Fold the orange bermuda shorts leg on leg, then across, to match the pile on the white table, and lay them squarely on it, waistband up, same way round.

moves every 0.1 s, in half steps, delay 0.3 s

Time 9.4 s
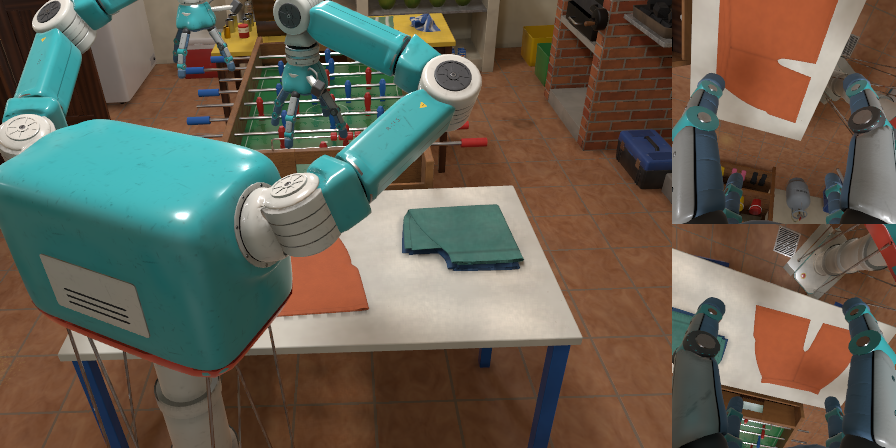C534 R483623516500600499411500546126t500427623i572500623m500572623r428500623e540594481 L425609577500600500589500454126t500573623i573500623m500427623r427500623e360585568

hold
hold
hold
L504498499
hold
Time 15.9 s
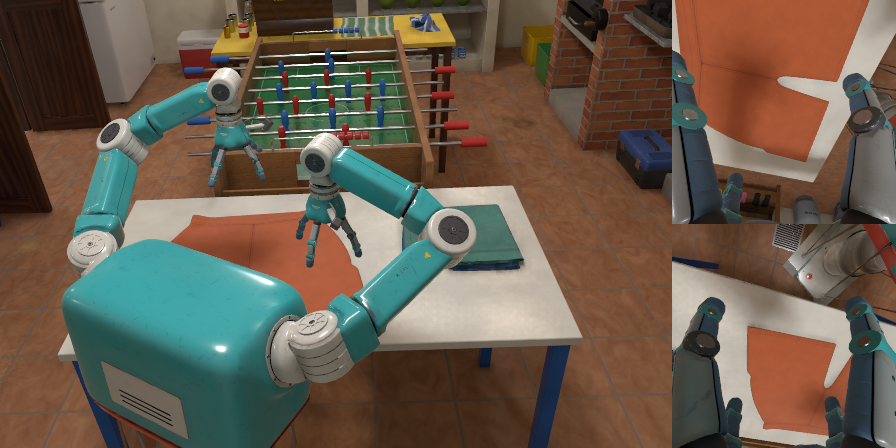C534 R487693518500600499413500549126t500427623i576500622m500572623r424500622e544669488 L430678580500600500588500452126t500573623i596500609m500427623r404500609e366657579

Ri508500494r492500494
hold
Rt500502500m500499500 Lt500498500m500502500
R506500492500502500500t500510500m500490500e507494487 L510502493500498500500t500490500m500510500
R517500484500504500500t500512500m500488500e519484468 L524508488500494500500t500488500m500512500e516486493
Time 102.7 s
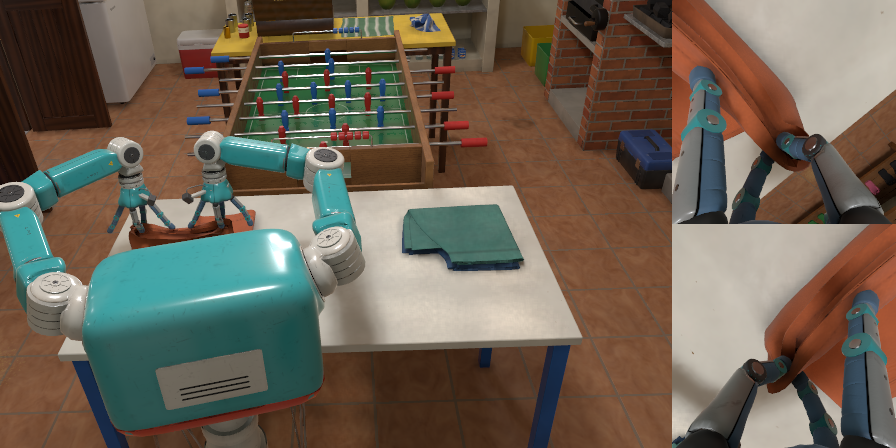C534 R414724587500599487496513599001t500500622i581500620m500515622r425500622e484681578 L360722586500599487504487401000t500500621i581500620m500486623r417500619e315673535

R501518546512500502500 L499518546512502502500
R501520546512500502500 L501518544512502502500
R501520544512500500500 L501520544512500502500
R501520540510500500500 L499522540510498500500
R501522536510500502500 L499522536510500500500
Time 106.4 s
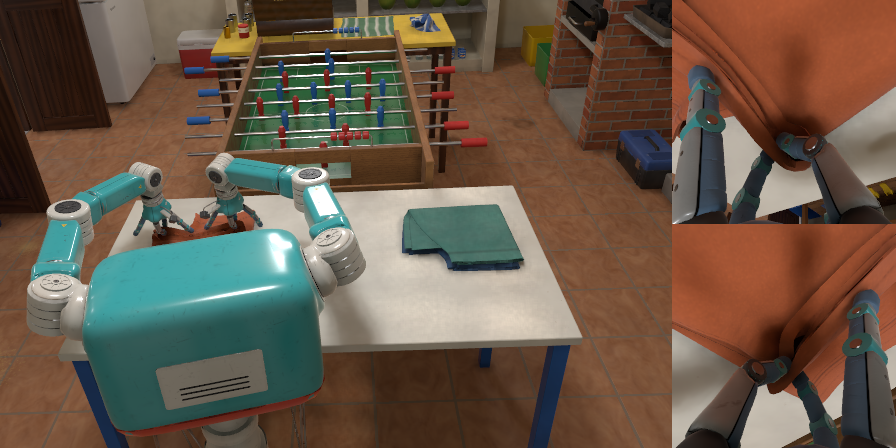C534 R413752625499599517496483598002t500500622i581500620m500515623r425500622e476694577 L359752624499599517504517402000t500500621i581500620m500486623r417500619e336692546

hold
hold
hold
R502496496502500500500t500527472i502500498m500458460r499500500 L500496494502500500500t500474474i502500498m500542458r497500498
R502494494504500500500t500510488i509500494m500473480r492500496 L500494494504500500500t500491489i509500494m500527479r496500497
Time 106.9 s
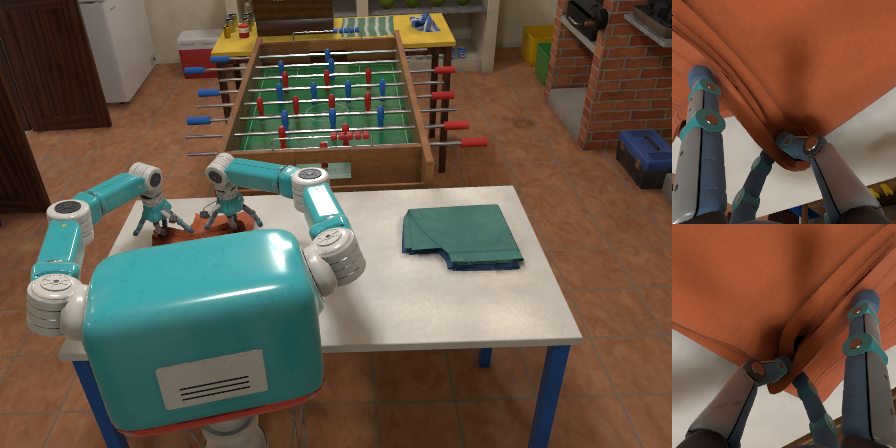C534 R413752625499599517496483598002t500500622i581500620m500515623r425500622e475694577 L358752624499598517504517402000t500500621i581500620m500486623r417500619e336692546

R502494494506500500500t500486499i513500490m500504498r484500491 L500494494506500500500t500516500i513500491m500495497r491500493
R504494496506502500500t500466502m500522501r485500490 L502494494506500502500t500531502m500477500
R502494496506500502500t500465502m500527502r487500490 L502494494506500502500t500533503m500472502
R502494494506500502500t500475501i505500496m500521502r493500494 L502494496506500500500t500526501
R502494494506500500500t500491500m500508501r493500494 L502494496506500500500t500511501i503500497m500491501
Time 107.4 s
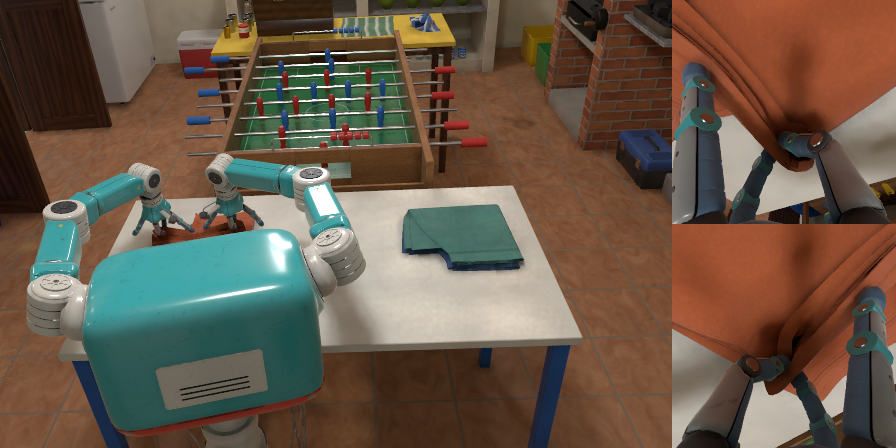C534 R413751624499598520496480598003t500496620i586500617m500513621r417500618e476693577 L358752624499598520504520402002t500504620i587500616m500488621r415500618e334691545

R502494496506500500500m500502500 Lt500502500i503500497m500498500r495500496
Ri503500497r497500497 L500494496504500500500i503500497
R500496496504500500500t500501500i503500497 L500494494506500500500t500499500m500501500
R500494496506500500500i503500497 L500496494506500500500
R500494496506500500500i506500495 L502496496506500500500
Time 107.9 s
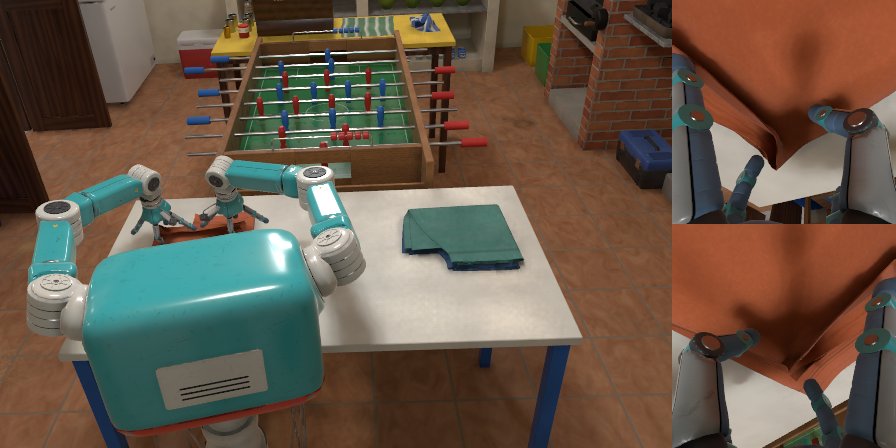C534 R413750624499597525496475597062t500462623i592500612m500537623r404500609e479693578 L359752624499597524504524403062t500538623i592500612m500462623r412500615e331690544

R502494498506500500500 L502496496506500500500r497500497
R502496498506500502500i503500497 L502496496506500500500
R502494498506500502500i502500498 Lr497500498
R502496498504500500500 L502494498504500500500r496500497
R502496500504500500500i503500497 L500494498506500502500
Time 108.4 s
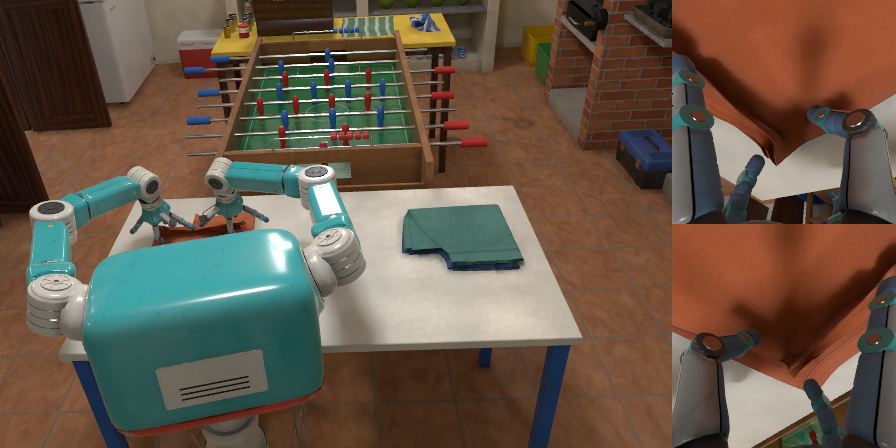C534 R413750624499596529496471596061t500463623i595500610m500537623r404500608e480693578 L359751624499595530504530405060t500537623i592500612m500463623r410500614e327690543

R500496502506500500500 L500496500506500502500r496500497
R502496506506500500500 L500494506506500500500r497500497
R500494510506500500500i502500498 L502494510506500500500
R498494514506500500500 L502496514506500500500r497500497
R498494518 L502496516506500500500
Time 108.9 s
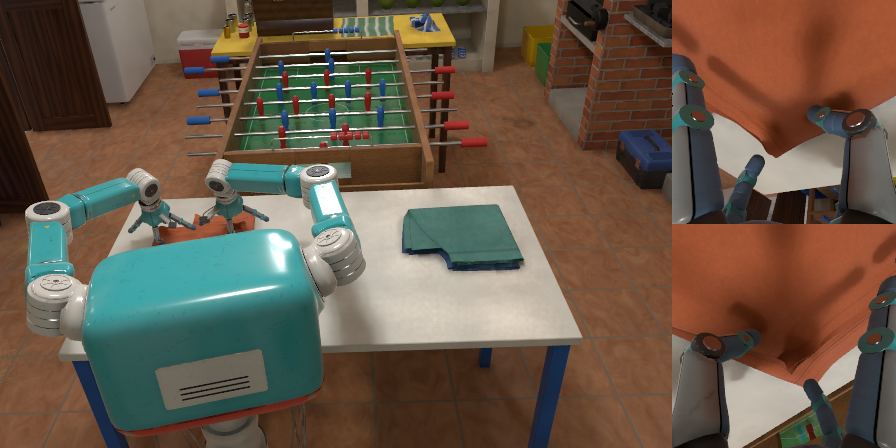C534 R413749624498594534496466594061t500463623i594500610m500537623r404500608e481693578 L358751624498594534504534406060t500537623i592500612m500463623r406500611e326690542

R501496522504500500500 L500496518506500500500r497500497
R501496522506500502500 L501496520506500500500r497500497
R501496522506500502500 L503496520506500502500
R501496522506500500500 L503494520508500502500
R499496522506500500500 L503494520508500500500
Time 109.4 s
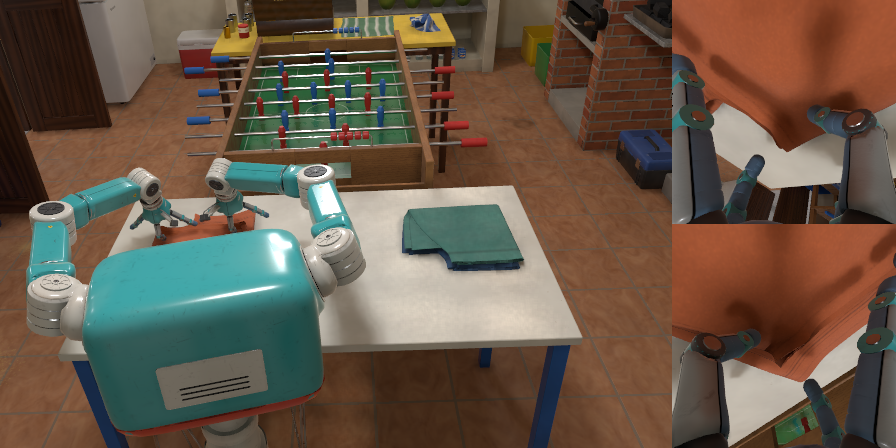C534 R412749630499592538496462592061t500463623i594500611m500537623r404500608e479692578 L359750629498592539504539408060t500537623i592500612m500463623r407500611e328690543

R499496522506500500500 L501496520506500500500
R501496520506500500500 L502496518506500500500
R500496518 L502496516506500500500
R500496518504500502500 L500494516508500502500
R500496518506500502500 L502496516508500502500
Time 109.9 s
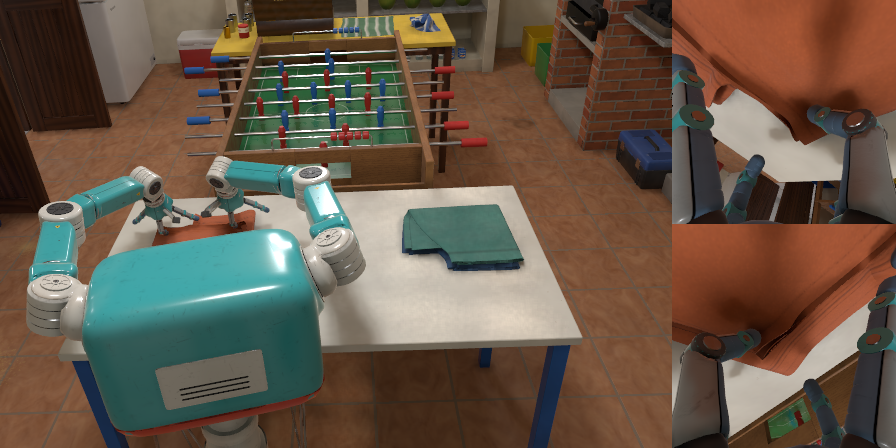C534 R412749636498590543496457590061t500463623i594500611m500537623r404500608e476693577 L359750636498590544504544410060t500537623i592500612m500463623r407500611e332692545

R500496518506500500500 L502496516508500500500
R500496518506500500500 L500496514506500500500
R498496518506500500500 L500496514506500500500
R500496518506500500500 L502494516508500500500
R500494518506500500500 L502494516508500502500
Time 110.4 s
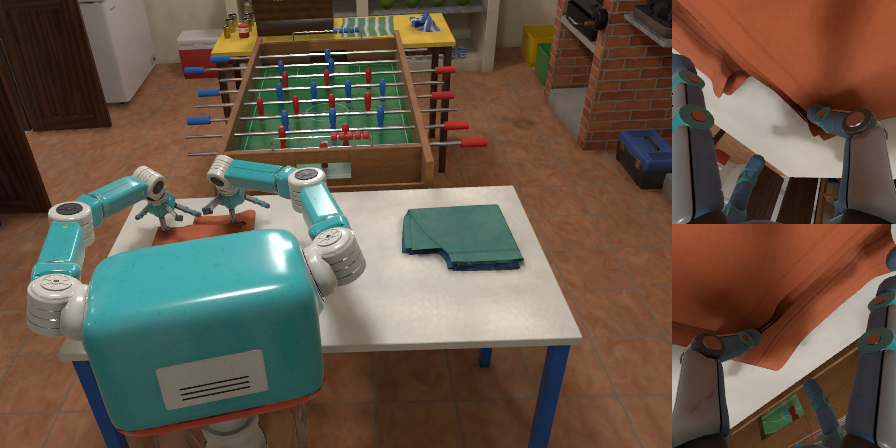C534 R412749642498588547496453588061t500463623i594500611m500537623r404500608e473694577 L359750641498587550504550413060t500537623i592500612m500463623r407500611e337693546

R502494518506500500500 L500496516508500502500
R500496518506500502500 L502494516508500500500
R500496516 L502496514506500500500
R502496508502500500500
R502496500
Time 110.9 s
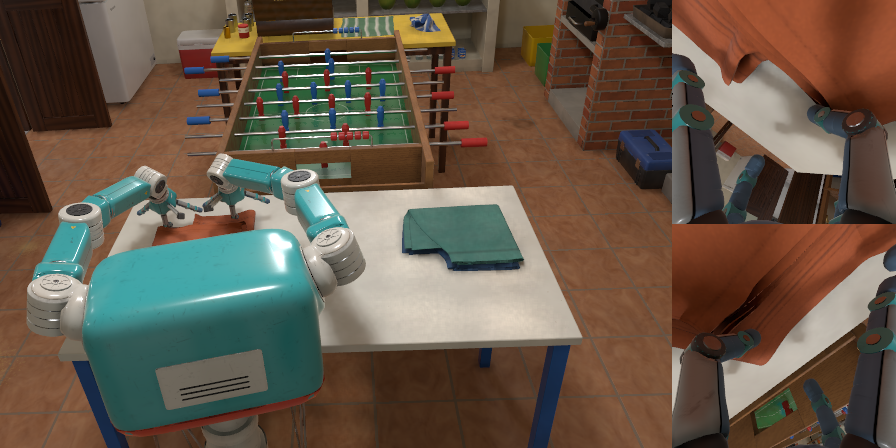C534 R411748648498586551496449586061t500463623i594500611m500537623r404500608e469694575 L359750647497583555503555417060t500537623i592500612m500463623r407500611e342695547

hold
hold
hold
hold
hold
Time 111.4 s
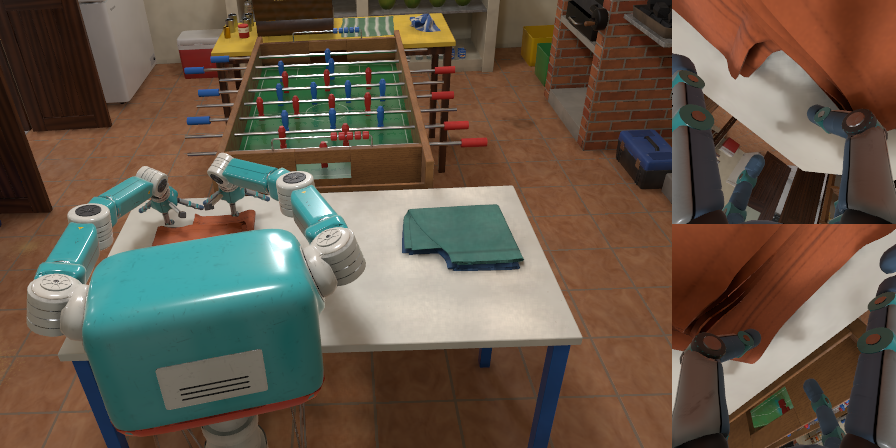C534 R411748651498585553496447585061t500463623i594500611m500537623r404500608e466694575 L359750650498582557503557418060t500537623i592500612m500463623r407500611e346696548

R504498494 L500496490
hold
hold
L502496492
hold
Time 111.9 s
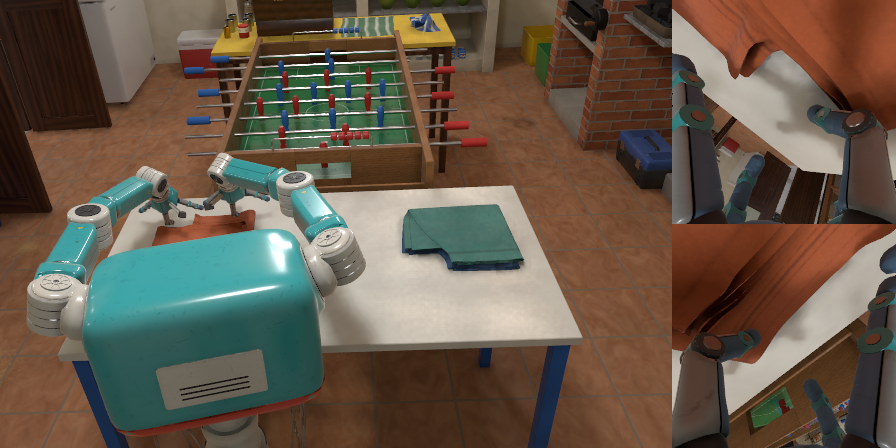C534 R411749651498585553496447585061t500463623i594500611m500537623r404500608e467695575 L359750650498582557503557418060t500537623i592500612m500463623r407500611e346696548

R502490494t500505500m500495500 L500490492t500495500i505500496m500505500r497500497
R504482490498500500500 L502480490498500500500
R504474488496500500500t500505500 L502472486494500500500t500495500m500505500
R504472486496500500500i502500498m500496499r500500501 L502468484494500500500t500496499i502500498m500506499r497500497
R506470484496500500500t500511497i500500499m500484496r503500503 L501468480494500500500t500489497i499500501m500515496r499500499
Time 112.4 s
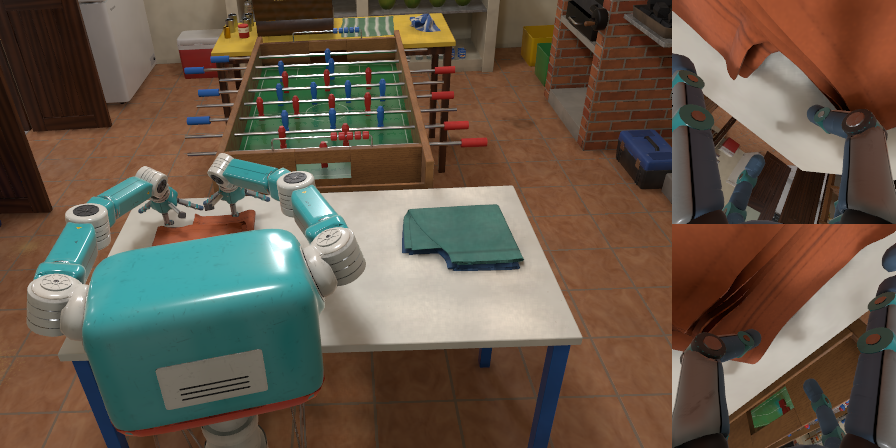C534 R411748651498585553496447585059t500464623i594500611m500536623r404500608e467694575 L359749649498582557503557418058t500536623i592500612m500464623r407500611e345695548

R505470480494500500500t500503499i502500498m500495499r501500501e504480502 L501468476492500500500t500496499i501500499m500505499r497500497
R505472474494500500500t500498501i502500498m500502501 L503468474490500498500t500503501i502500498m500496501
R507474472494500500500i504500496 L503470472490500498500r497500497
R507480468492500500500r498500498 L503476466490500500500
R507484462492500500500 L503480460492500500500
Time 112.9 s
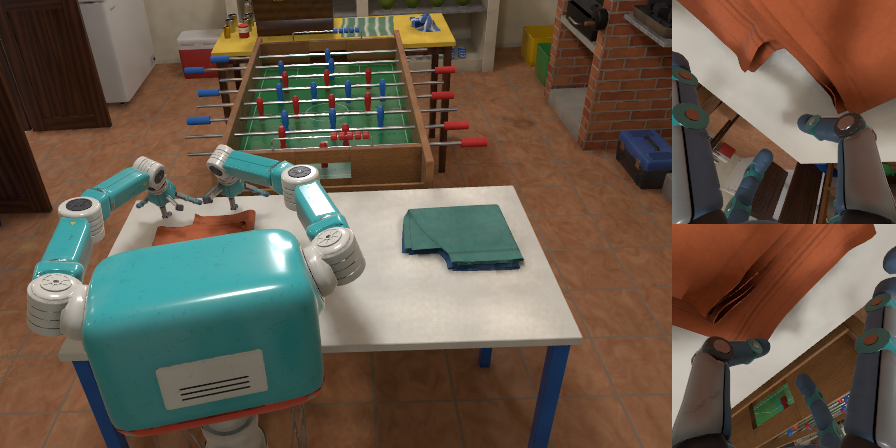C534 R411742648498587549496451587036t500475621i592500612m500524621r405500610e470690576 L359742646497585552503552415035t500525621i594500610m500477621r408500612e342690547

R507486452492500500500 L503484450492500500500
R509488444492500498500 L503486442490500500500
R510490436492500498500 L504486434490500498500
R510492430492500500500 L504486430490500498500
R510494428492500500500 L504488428490500500500
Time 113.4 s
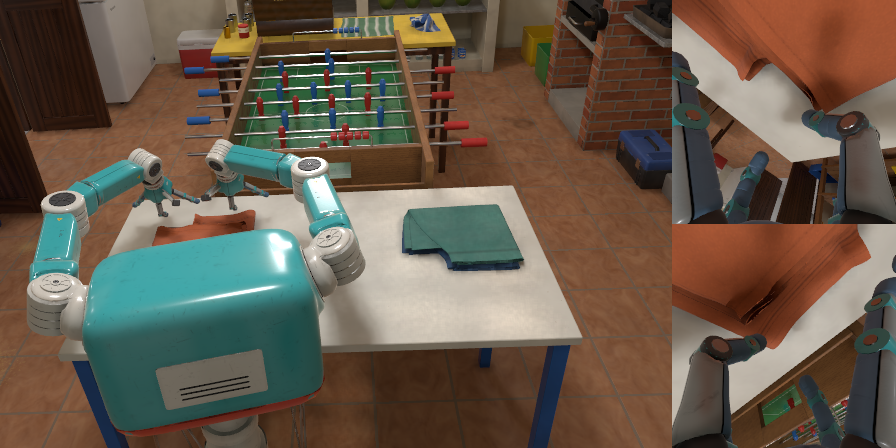C534 R413737639498590543496457590047t500470623i592500612m500530623r405500610e477687578 L360737637498589545504545411048t500531623i594500610m500469623r409500613e334685545

R508496430492500500500e524492501 L506492430490500500500
R508496434492500500500e518492502 L504494434492500498500
R506496440492500500500e510502502 L502498440492500498500
R507504446494500498500e506512502 L503502446494500500500
R507508450494500498500e510506500 L505506452494500500500
